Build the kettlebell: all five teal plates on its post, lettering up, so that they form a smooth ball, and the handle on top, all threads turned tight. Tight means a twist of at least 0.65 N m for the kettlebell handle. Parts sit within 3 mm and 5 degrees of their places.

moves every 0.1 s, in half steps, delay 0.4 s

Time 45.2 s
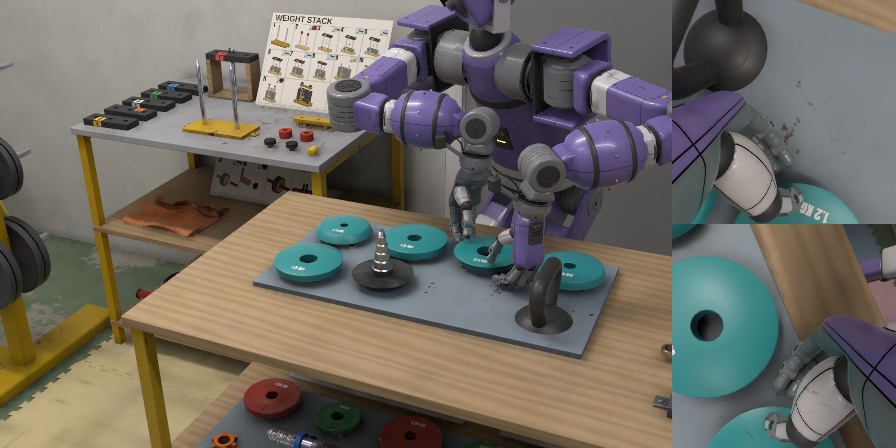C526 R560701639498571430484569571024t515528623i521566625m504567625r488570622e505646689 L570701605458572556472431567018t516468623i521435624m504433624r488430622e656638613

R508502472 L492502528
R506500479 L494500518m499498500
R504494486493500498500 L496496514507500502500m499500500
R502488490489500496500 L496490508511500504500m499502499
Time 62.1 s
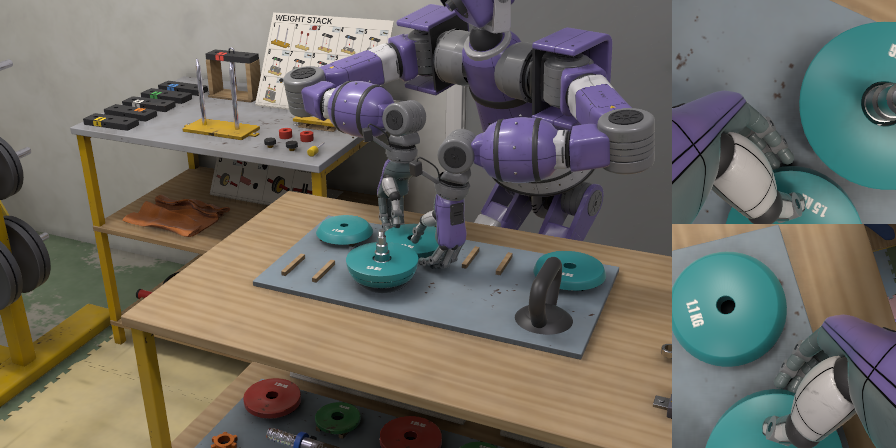C526 R525700653506572431476568569031t515525624i521569625m504572626r487574622e481647720 L537700625452572551465431564031t515475624i521431626m504427625r487427622e624639603

R502428493m500487497r501487497 L496428508m500515497r501513497
R501412489m500486496r501485497 L494412505m500516496r501514497
R494404474m500484496r501484496 L487404490m500517496r501514496
R483402452m500484495r501484496 L476402471m500517495r501514496
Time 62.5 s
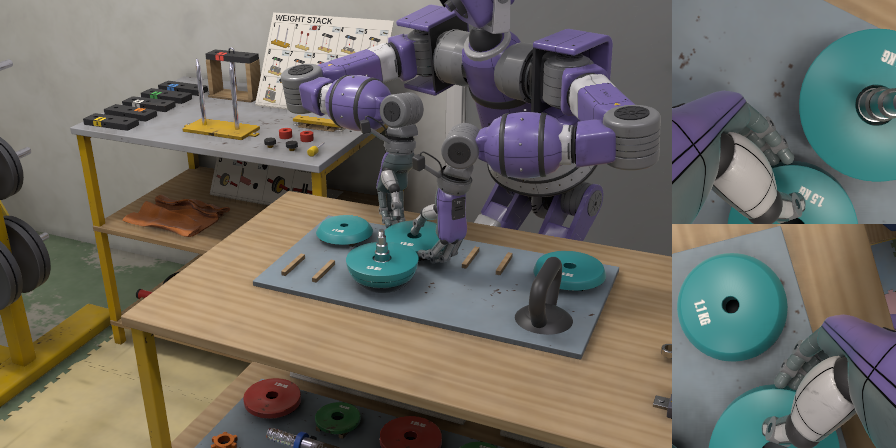C526 R525693652508568427477572565034t515524625i521569625m504577627r487577623e479644722 L537693625451568554467428560034t515475624i521430626m504422627r487423623e626636603

R470424426495502497500m500484495r501484496 L460426445m500516495r501514496e465470498
R459454407m501485495r502484496 L448458428m500515495r502514496e452480498
R454480398 L442482421m500515496e445490499
R453492396m501486495r502485496 L443494422r502513497
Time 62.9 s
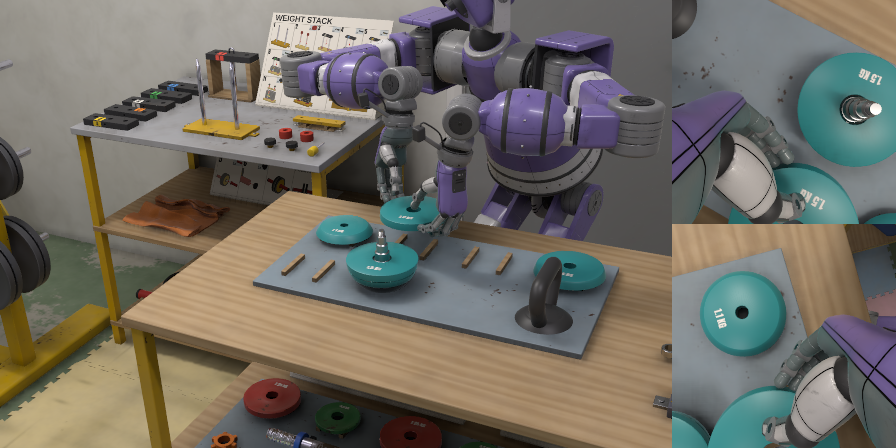C526 R524679651508568427477572565033t515524625i521569625m504575627r487575623e479636721 L536679623451568554466428560032t515476624i521430626m504426627r487426622e626632603

R462500410 L451502434m499514496
R473502426r500485496 L459504451m499514496r501513497
R482500444 L467502470503500503500
R492498462m499488496 L476500486
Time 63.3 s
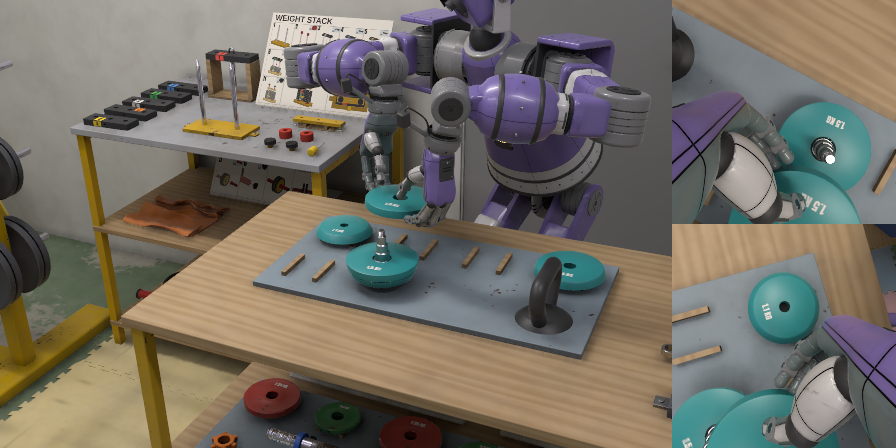C526 R515670636508569428478572566030t515524625i521569625m504570625r488571622e482631714 L528669607451568555466428560031t515476624i521430626m505429625r488429622e618628603

R501496476 L483498501
L489494512m500513497r501511496
Rm500489497
hold
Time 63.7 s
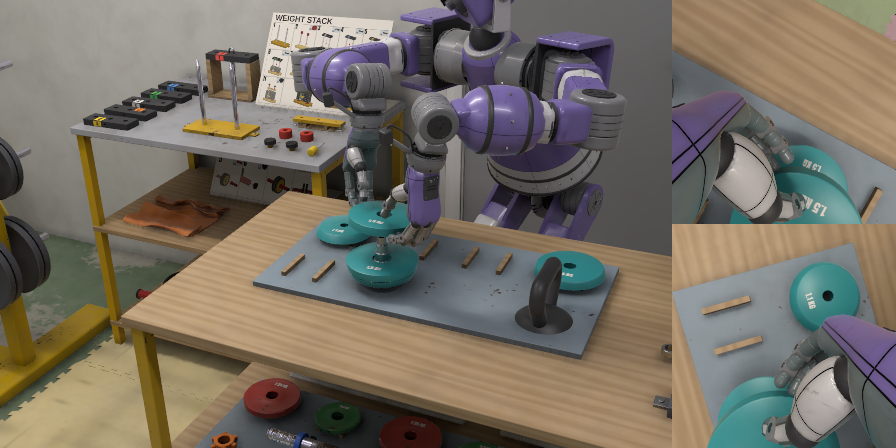C526 R508672622508569428478572566030t515524625i521569625m505569625r487570621e487632707 L521671593451568555466427560030t515475624i521430626m504431625r488431622e608629603

Rr502487497
hold
R507500489m501489497 L491500518r500510496
R508514491 L490516519
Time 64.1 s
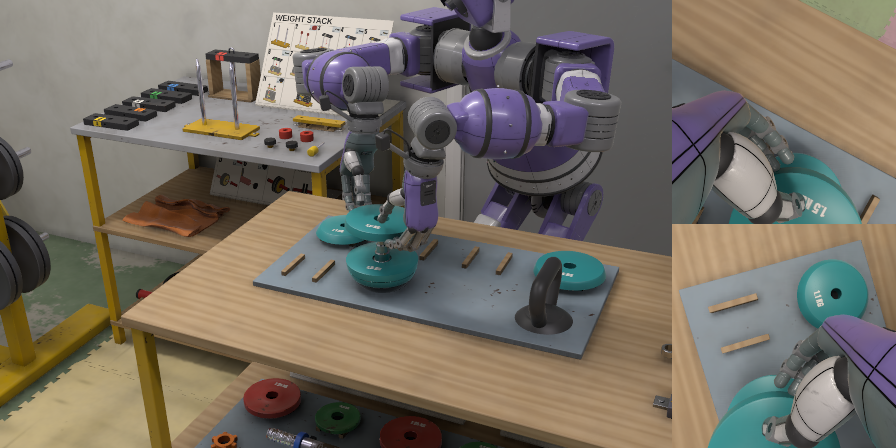C526 R507672620508568427478572565029t515524625i521569625m503569625r487569621e487632706 L520672592451568555467428560029t515475624i521430626m504431625r488431622e607629603

R508532491m500490497 L490534519m501512498
R508544491 L491544518r501509497
R508542488 L491542518
R508530488 L491532518m500512497
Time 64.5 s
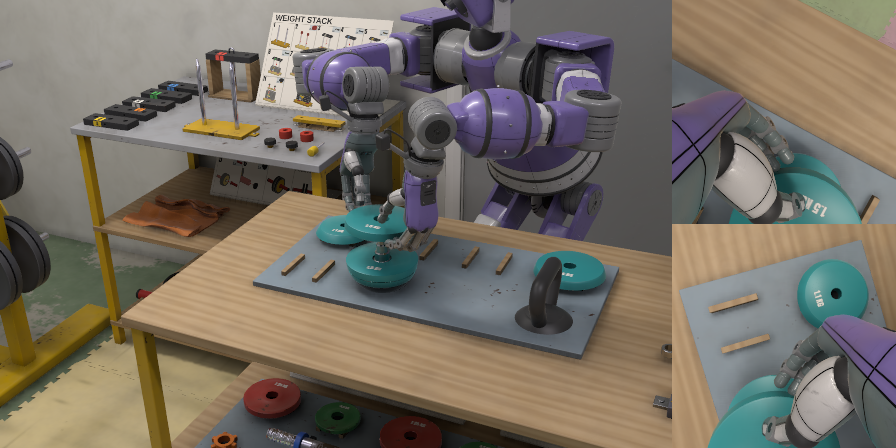C526 R507673620508568427478572565029t515524625i521569625m504569625r488570622e487632706 L520673592451568554466428560029t515475624i521430626m504431625r487431621e607629603

R509518490 L491520518e494504499
R509512490r501487496 L493516519
R509512490 L491514518m500512497
R508510488 L493514516r501509497
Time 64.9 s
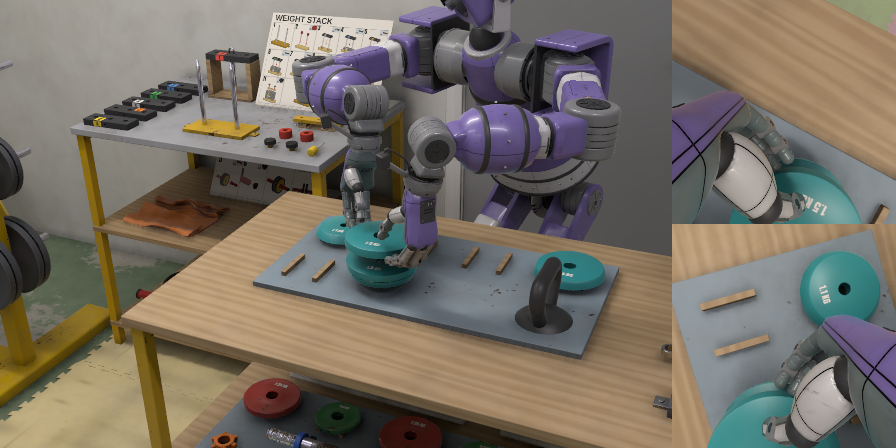C526 R507682620508568427478572565030t515524625i521569625m504569625r488570622e487637707 L520682592451568554466428560030t515475624i521430626m504431625r487430622e607634603

R508506488 L491508518
R508498488m501491496 L491500518
Rm501492497r501489497
Lm500511498r501508497
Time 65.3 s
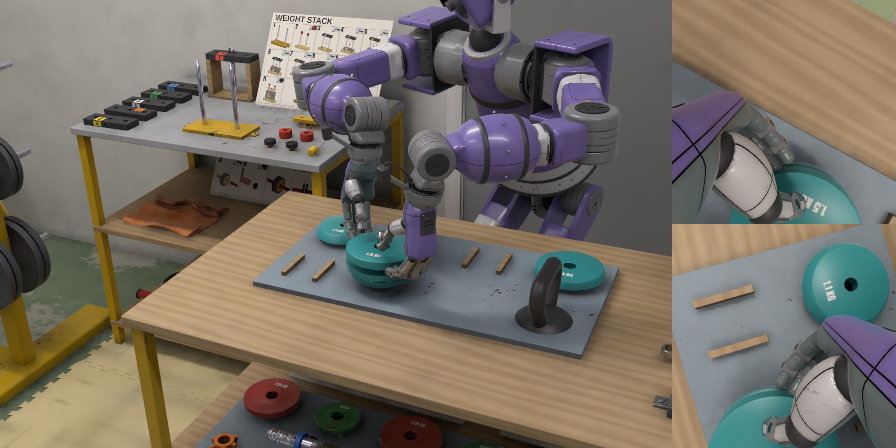C526 R507687621508568427478572565030t515524625i521569625m504569625r488570622e487640707 L520687592451568554467428560030t515475624i521430626m504431625r487431621e608635603

Ri500501500m500494498r500491498 Lt500501501m500510498r501507498
R505494491t500494500i500506500m499500499r500497499 L492498512t500507501i500494500m499503499r501501498
R502494499t500492500i500508500m499504500r500498500 L497496505t500508500i500492500m499500499r501500499
R499494506m500505500r500499500 L499496498m499498500r501498499
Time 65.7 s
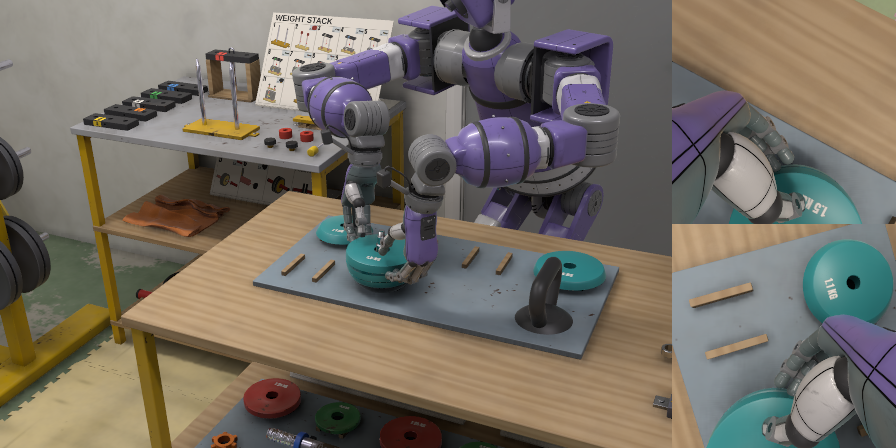C526 R507689621508568427478572565029t515524625i521569625m505567624r488568621e487641707 L520689592451568554467428560029t515475624i521430626m504432625r487431621e608636603

R498494510m500505500r500501500 L504496492m500497500r501496500
R495494512m500505500r500502500 L505496488m500497500r500494500
R493496516m500504501r500506500 L508494485m500497500r499494501
R499486511m500503501r500507500 L508484488m500496501r499496501
R507468505r500505500e499474498 L511468494m501496501
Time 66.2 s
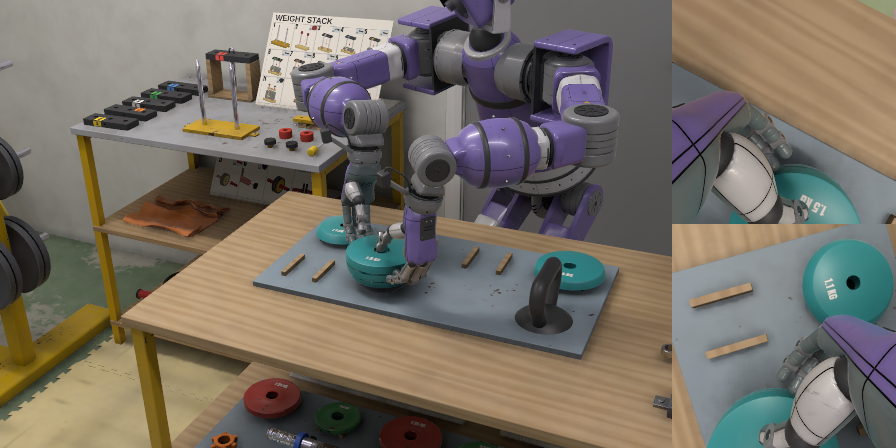C526 R507688621508567426478574564042t515517625i521577625m504572624r488570621e486641708 L519688592451567556467427560042t515483624i521423626m503429625r489429620e607636603

R529452497501500502500e509466482 L528454500
R559448493 L554448502499502498500
R583456491504502502500 L575454503496502498500
R598464489504502502500 L589464501496502498500
